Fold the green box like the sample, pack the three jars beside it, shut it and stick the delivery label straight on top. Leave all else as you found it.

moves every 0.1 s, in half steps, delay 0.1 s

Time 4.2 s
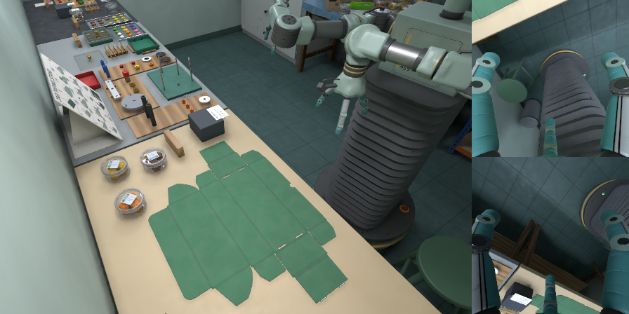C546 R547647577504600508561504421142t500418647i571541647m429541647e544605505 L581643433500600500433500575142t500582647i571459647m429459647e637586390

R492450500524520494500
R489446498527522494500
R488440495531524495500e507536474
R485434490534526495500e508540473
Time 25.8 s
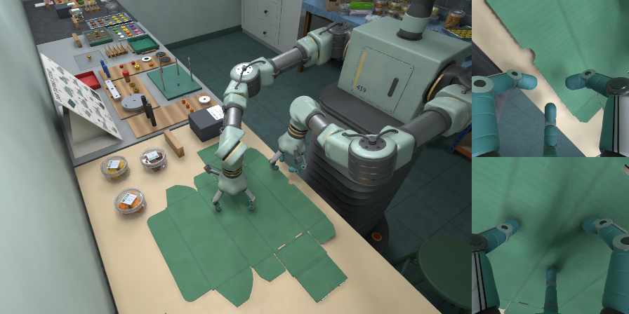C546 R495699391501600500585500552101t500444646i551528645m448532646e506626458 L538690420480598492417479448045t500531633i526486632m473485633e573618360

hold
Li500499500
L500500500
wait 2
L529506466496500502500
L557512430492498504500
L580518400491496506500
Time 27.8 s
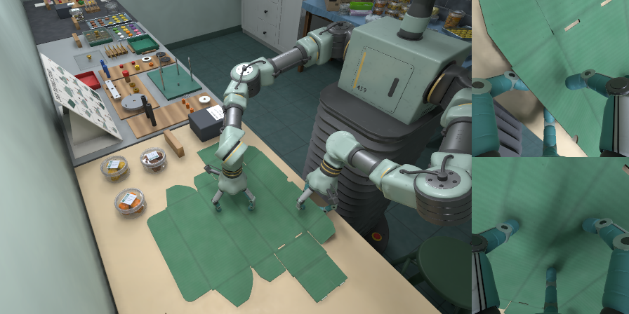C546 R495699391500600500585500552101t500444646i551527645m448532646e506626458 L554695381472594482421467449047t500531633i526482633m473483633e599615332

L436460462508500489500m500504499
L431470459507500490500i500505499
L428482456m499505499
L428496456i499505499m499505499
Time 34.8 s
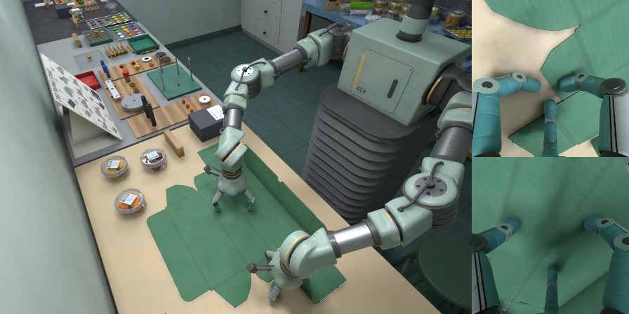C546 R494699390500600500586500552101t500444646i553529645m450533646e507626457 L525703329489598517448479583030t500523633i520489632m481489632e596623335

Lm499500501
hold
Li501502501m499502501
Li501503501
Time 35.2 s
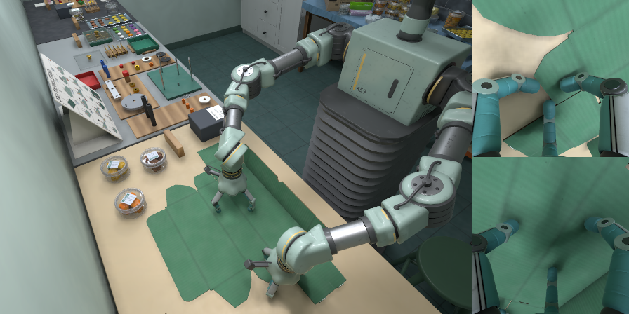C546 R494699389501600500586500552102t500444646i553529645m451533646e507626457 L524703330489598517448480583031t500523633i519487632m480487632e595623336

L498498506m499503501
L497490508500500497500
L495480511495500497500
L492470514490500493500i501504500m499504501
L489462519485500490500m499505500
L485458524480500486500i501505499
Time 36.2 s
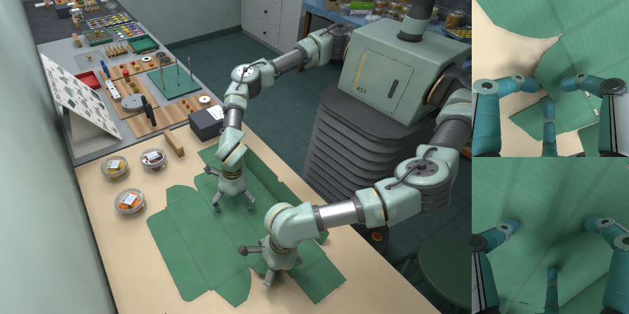C546 R495699389500600500586500552102t500444646i553529645m451533646e507626457 L522693333499600500447500585032t500523633i520487633m480486633e588612341

L515500479525500513500i501507499
L526516460538500522500
L528528456542500527500i500502500
R505536506 L522536462544500528500i499497500m500497500
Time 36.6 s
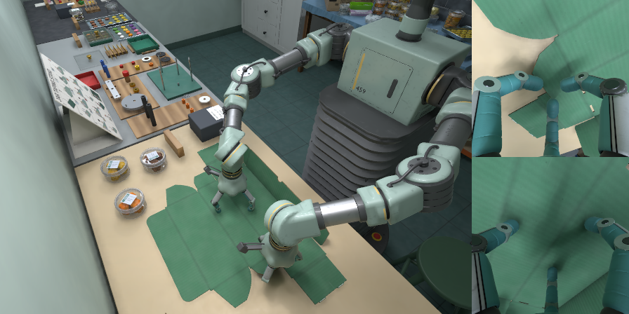C546 R494699389501600500585500552102t500444646i553529645m450533646e507626457 L523693331493599512448486584029t500523633i521493632m479493632e595616335

R503536510 L516544474544500528500i499495501m501496500
R502536511 L511546481544500528500
R501536513 L503538495535500523500
L491522516m500499500
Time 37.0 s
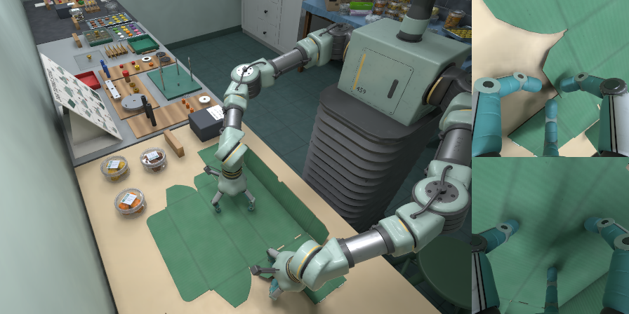C546 R494699390501600500585500552102t500443646i553529645m450532646e506626458 L526699327479591535452459578030t500523633i520489633m480489632e601627333

L479500534508500506500
L472478544497500498500
L470462545486500492500
L470450545479498488500
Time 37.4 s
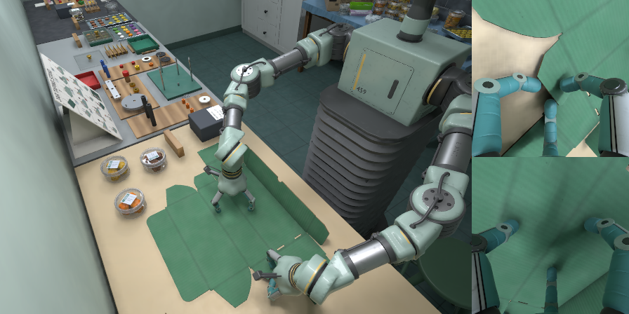C546 R494699390501600500585500553102t500443646i552529645m450532646e506626458 L523700331475588540454453575030t500523633i520489633m480489632e600629333

L471452548474498484500
L466458555473500483500
L463474562476500485500
L461488566482500487500
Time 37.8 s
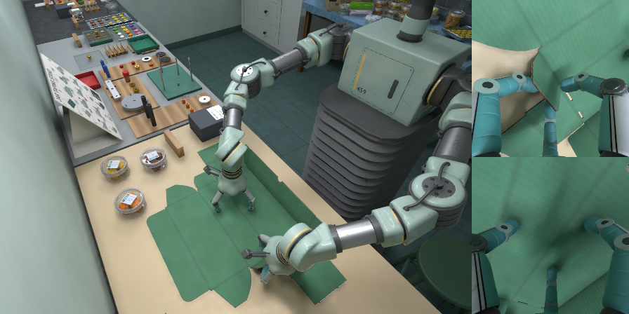C546 R494699390501600500585500553102t500443646i552529645m450532646e506626458 L519693338482594529450466580030t500523633i520488633m480488632e596620335

L461506563489500492500i500501499
L462520561
L466534555
L472546546
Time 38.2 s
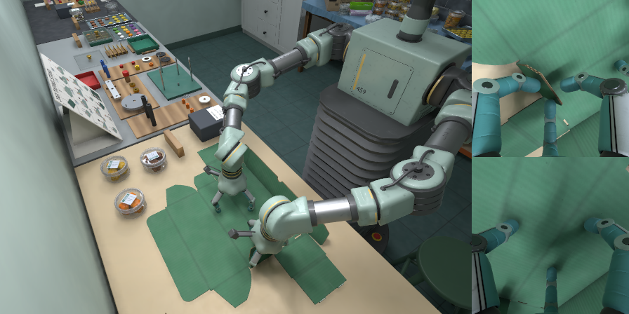C546 R494699390501600500585500553102t500443646i552529645m449532646e506626458 L513693348487597521449475582030t500523633i520488632m480488632e588618341

L479542534
L486528520
Lm500501501
L498504503
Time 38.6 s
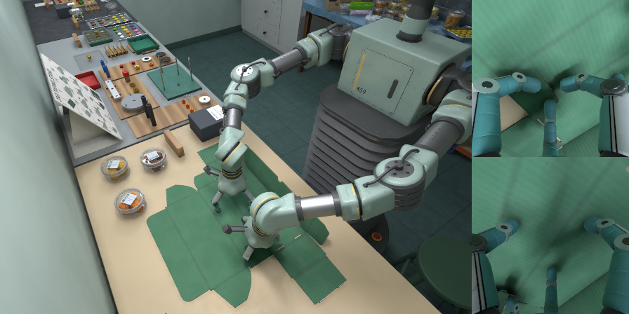C546 R494699390501600500585500553102t500443646i552529645m449532646e506626458 L509699354487597521449475582030t500523633i520489632m480488632e584623346

hold
hold
L506488492497500498500
L513466478490500493500m499500500
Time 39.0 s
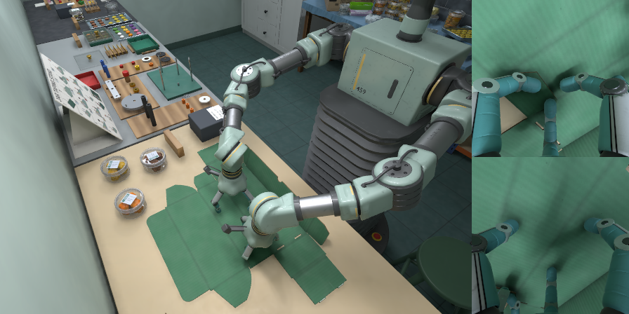C546 R494699390501600500585500553102t500443646i552529645m449532646e506626458 L509700354487597521449475582030t500523633i520489632m481489633e584622346

L524452458487500491500
L536450442
L541452436
L542450434498500499500
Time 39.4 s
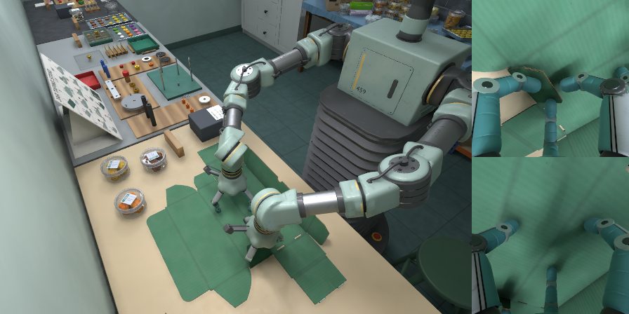C546 R494699390501600500585500553102t500443646i552529645m449532646e506626458 L512694349490598516448482584030t500523633i520489632m480489633e585617344

L534440445
L525426461
L512430479
L506450492
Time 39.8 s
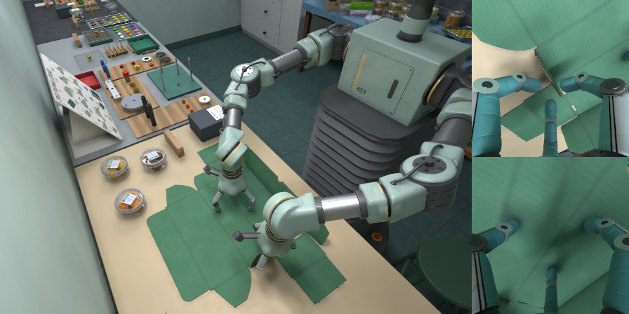C546 R494699390501600500585500553102t500443646i552529645m449532646e506626458 L518685339491598515448482584030t500523633i520489632m480489633e592611338

hold
hold
hold
hold
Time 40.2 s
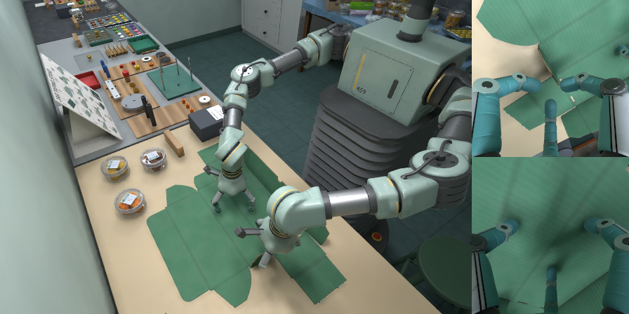C546 R494699390501600500585500553102t500443646i552529645m449532646e506626458 L519679338491598515448482584030t500523633i520489632m480489633e593607337

hold
hold
L496500502
hold
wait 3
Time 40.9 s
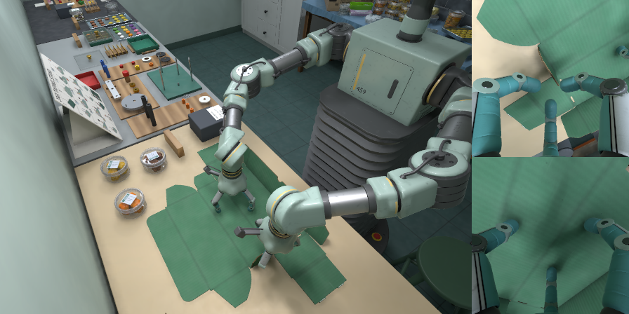C546 R494699390501600500585500553102t500443646i552529645m449532646e506626458 L519679338491598515448482584030t500523633i520489632m480489633e593607337

R503494510 L535488503498486496500t500508500i507495501m493495500
R508460513 L569478502496472492500t500512505i515491510m486491509
R538452529 L600470504493460490500t500516512i513492511m487492511
R573452546i500501500m502499500 L612468511493456490500t500513511i511494510m489494510
R598470562500500500500t500499500i501501500 L615474520494454491500t500508507m494497505
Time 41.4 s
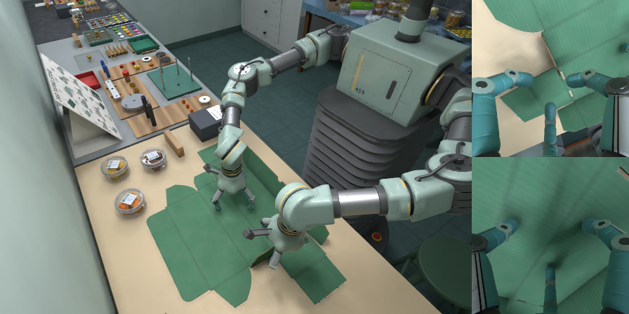C546 R497695392501600501585498552100t500443647i549528646m448530647e504622462 L528677338493599511436487576060t500538641i533481642m467481642e605601329

R600490566 L610484531495454489500t500504503
R581508552 L603494538497454490500i501499501
R553524535 L598500542497454490500t500500499
R528534520 L597504546496452492500t500500499
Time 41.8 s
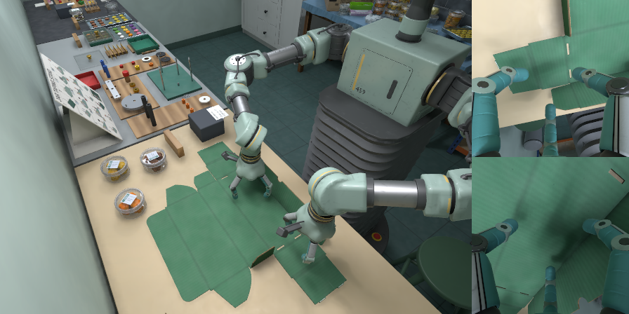C546 R511694401501600501585499552100t500442647i550529646m450529646e501623470 L546674342495600507419492557070t500543646i537479645m462479645e617597324

R513540509 L596504551496452492500e554490482
R507542505 L600502556495452494500
R505542503 L599502560495452494500
R503534502 L600502563495452494500
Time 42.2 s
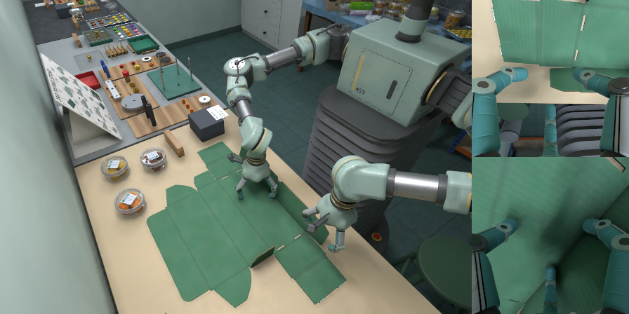C546 R514699402501600500585499552100t500442646i550529646m450529646e502626470 L561675350497600503406496534070t500543645i537478645m462479645e626596321

R502534504 L594504561495456494500
L567504544498468496500
hold
Ri499500502m499499502
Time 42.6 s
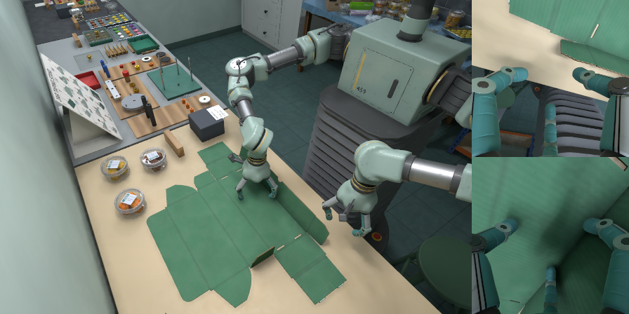C546 R514699402501600500586500552100t500442646i551529645m450530646e502627470 L575675358499600500401499515070t500543645i537478645m462479645e630596320

hold
hold
Ri499500502m499498502
L497516500
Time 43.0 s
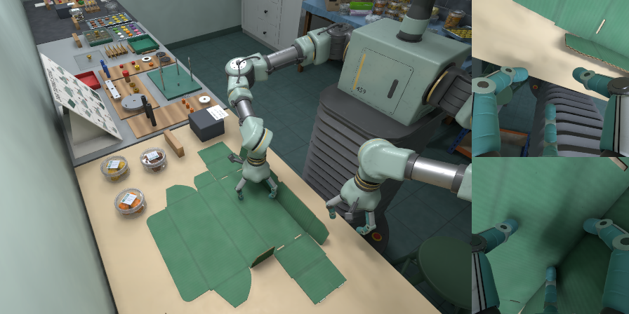C546 R513699402501600500586499552100t500442646i551529646m450530646e502627470 L576675359499600500401499511070t500543645i537478645m462479645e631597319

L493546500
Ri498500502 L490572498498498499500
Rt500499501 L485586494
Rm498498501 L476578485
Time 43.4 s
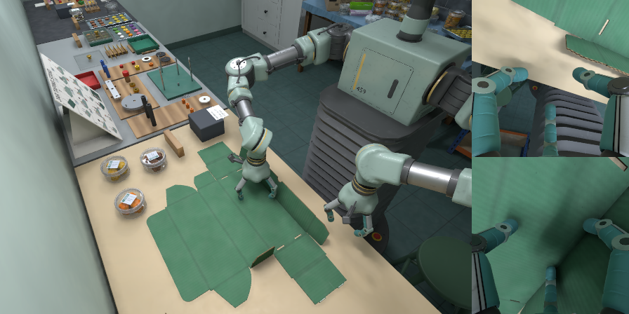C546 R513699402501600500586499552100t500442646i551529646m450530646e502627470 L576681359500600500401500511071t500543645i537478645m462479645e629600319

Rm498497501 L462558471500500500500
L447534460
L437516453
L430506468e455500515
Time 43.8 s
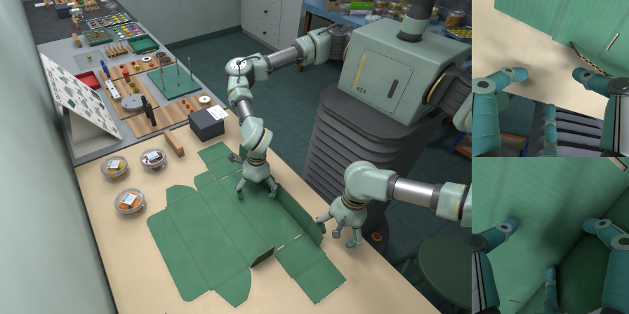C546 R513699402501600500585499552100t500442647i550529647m450530647e502627470 L571691355500600500401500511070t500543645i537478645m462479645e625607320

L424502493e438496522
L426500526e426498529
Rm498497501 L433498550
L452500569
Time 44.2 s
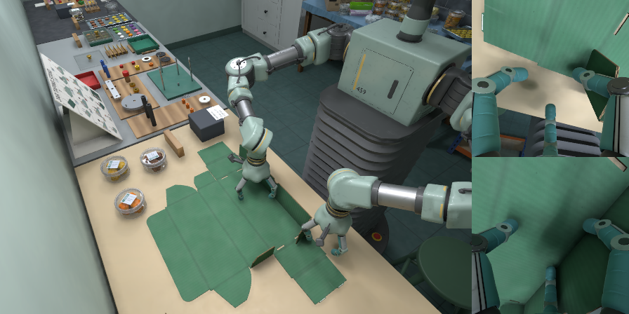C546 R513699402501600501585499552100t500442647i550529647m450530647e502627470 L558692353500600500401500511070t500543645i537478645m462479645e614607324

L473500576
Ri498499502 L496498575t500501501
Rm498496501 L518498572
L524498556
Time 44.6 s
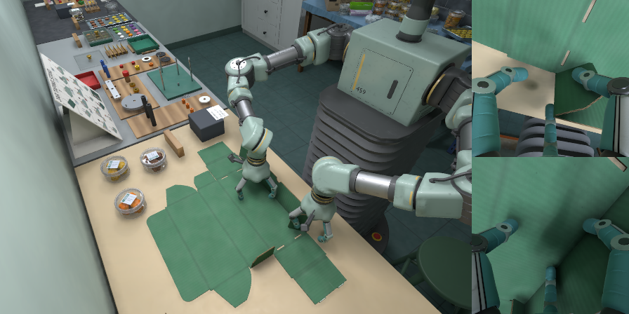C546 R513699402501600501585499552100t500442647i550529647m450530647e502627470 L554692365500600500401500510070t500543646i537478645m462479645e607608327

L519500535t500501500
Rt500498500
L504500505
Ri499500501 L489494495
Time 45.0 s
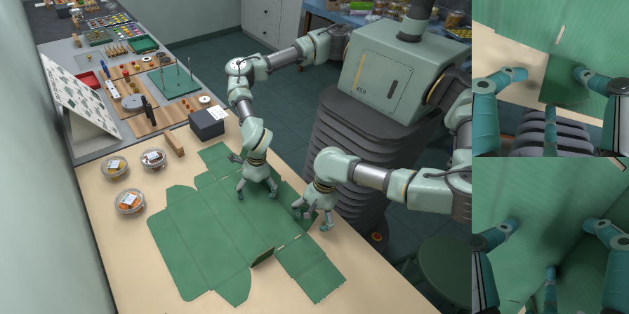C546 R514699402501600501585499552100t500442647i550529647m450529647e502627470 L557692370500600500401500510071t500544646i537478645m462479645e606608328

L469484481t500499499
L449474469
Rt500499501m497497501 L437468461
L433468460t500499500
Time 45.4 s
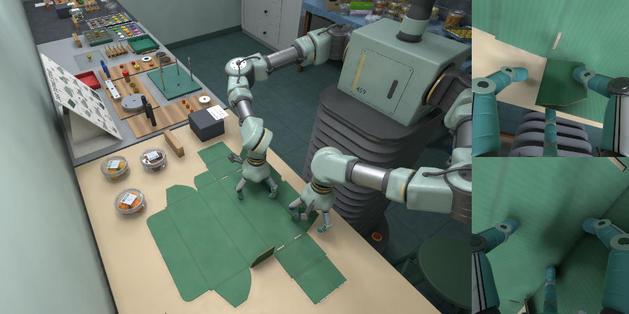C546 R514699402501600501585499552100t500442646i550529647m450529647e502627470 L553691368500600500401500511071t500543645i537478645m462479645e605607328

L436472462
L450456470
L473422483m501501500
L490412493
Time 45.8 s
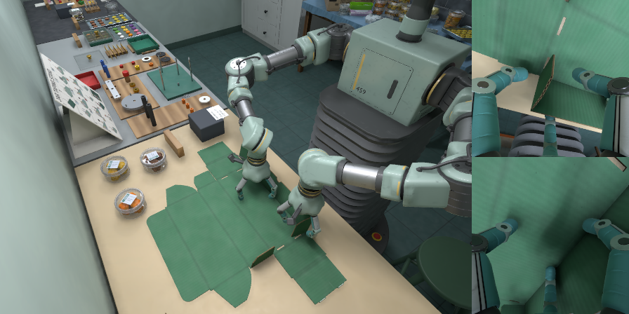C546 R514699402501600501585499552100t500442647i550529647m450529647e502627470 L543684362500600500401500511071t500542645i537478645m461477646e602602331

Rt500499500i499500501 L500432500t500501500m503502500
hold
Lm501501500
hold
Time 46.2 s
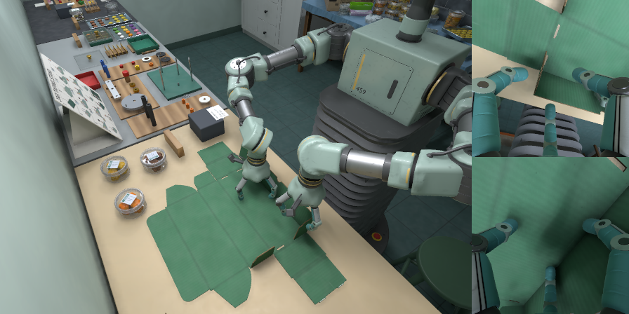C546 R514699402501600501585499552100t500442647i550529647m450529647e502627470 L543674362500600500401500511070t500543645i537478645m463478646e603597331

Ri499500501
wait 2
Rm497496501 L501500498
hold
Ri499500501
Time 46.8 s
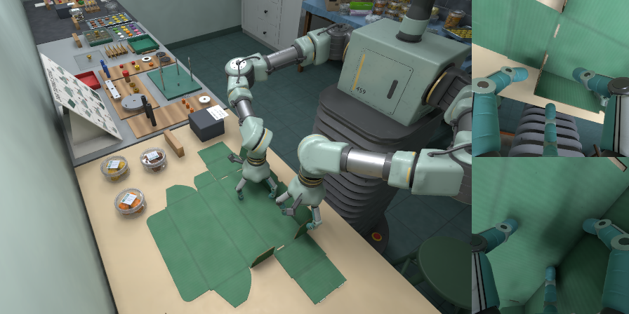C546 R514699402501600500585499552100t500442647i550529646m450529647e502627470 L543674362500600500401500511070t500543645i537478645m463479646e603597331

hold
hold
R506536499 L507498466503514502500t500494494i493505490m507504490
R509536494 L514496434507528505500t500489490i490506487m510506487
L520496409508540506500t500488491i496502498m504502498
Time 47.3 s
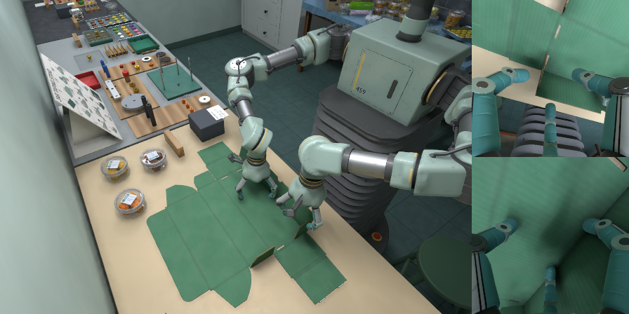C546 R514699402501600500585499552100t500442646i551529646m450529647e502627470 L544674358499600501401499516055t500537640i530483638m470483638e606597329

R509536494 L523496401510544507500t500489496i490506498m510505498
Rm495496501 L524494404509546509500t500502500i498501497m502501497
Ri496500501m494496501 L524494407509546509500t500504500i499501495m500500495
Ri494500502m492496501 L527498414508546510500t500504497i502499496m497499496
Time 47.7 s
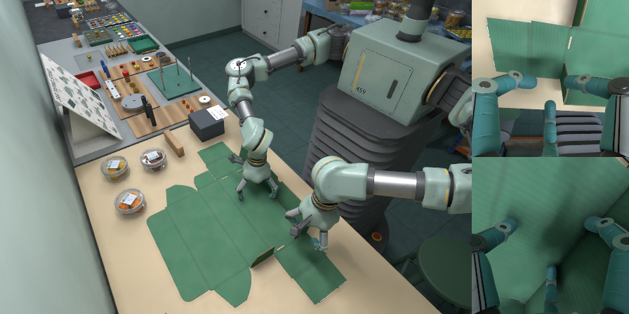C546 R514699401501600500585499552101t500441646i554529646m453529646e502627469 L547673345496600506407494537043t500531637i525486635m476486635e614598325

L532508420508546510500t500499496m498499498
Ri493500502m491496501 L539524427506546512500m500500499
Rt500501501i492500501m490496501 L544542433505546511500t500498499
Ri491500501m489496501 L551560438505546511500
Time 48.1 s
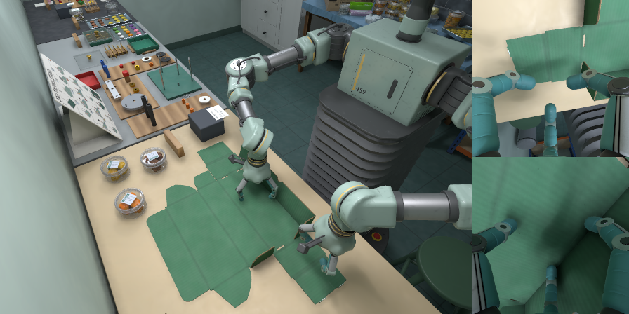C546 R514699401501600500585499553101t500441646i554529646m453529646e502627469 L552675332493599512420487558047t500532633i527485632m473484633e623600321

L556574442503546510500
Ri490500501m488496500 L560584442502546511500
Rm487496500 L561588448502542511500
Ri489499501 L547584462501532508500
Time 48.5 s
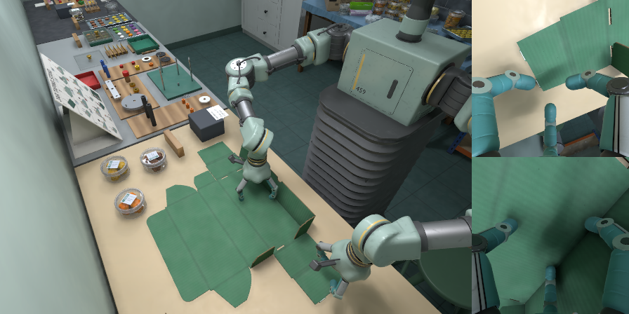C546 R514699401501600500585499553102t500442647i553530646m450528646e502627469 L561687323491598516438482576046t500531633i527485632m473484633e632606318

L528576478501522506500
Ri488499501m494498501 L510568497
Ri487498501 L498560506
Ri486498501m497498501 L487542522
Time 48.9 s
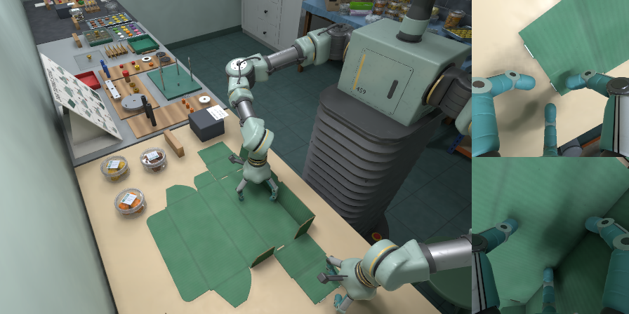C546 R514699401500600500585500552105t500442647i554530646m445527646e502627469 L565700320489598518449479583046t500531633i527485632m473484633e636615317

Rm498499501 L480522532
Ri485497501m499499501 L482508529
Ri485497501m500499501
hold
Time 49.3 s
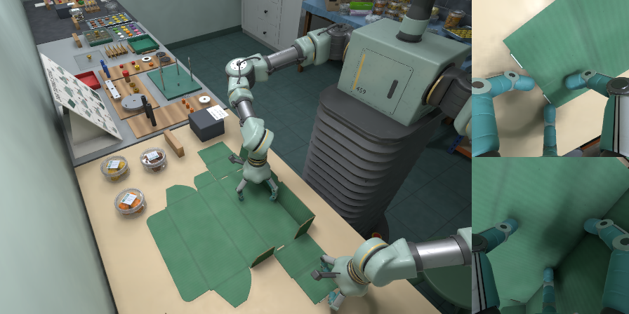C546 R514699401500600500585500552102t500442647i550530646m445528646e502627469 L563702323489598517448480583047t500531633i527482632m474483632e633617318

Rm501500502
Ri489497502m502500502 Li501503501m499503501
Rm503500502 Li501504501
L495500507m499504501
Rt500501500i488496502m503501502 L494494508i501505501
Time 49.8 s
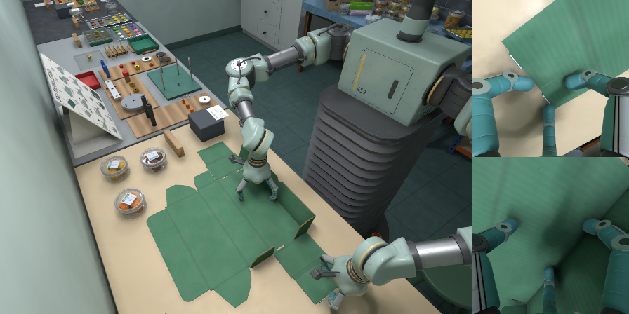C546 R514699401501600500586499552102t500442647i550530647m447528647e502627469 L563702323489598517448480583047t500531633i526482632m474482632e633616318

Rm503501501 L496488509500500500500m499505501
Rm504501501 L495482511498500499500i501506501
L494476513497500498500m498506500
Rm504501501 L491470516493500495500i502507500m498506500
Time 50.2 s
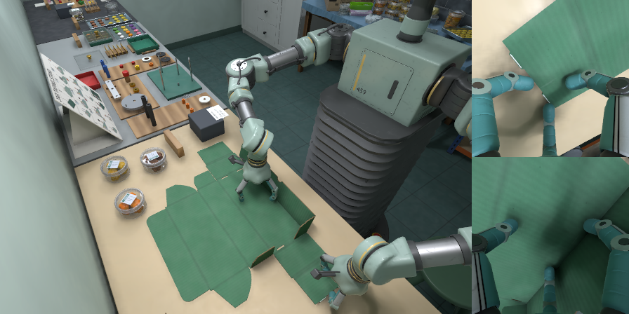C546 R514699401501600501586499552102t500442647i551530647m448528647e502627469 L563702323489598517448480583047t500531633i526482633m474482633e634616318

Ri487495501e506522499 L489464519490500493500e475466504
Rm505501501 L485458524485500490500m498507500
Rm505502501 L481456531484502488500i502508499
Ri487494500 L477456535480502486500i502508498m498508499
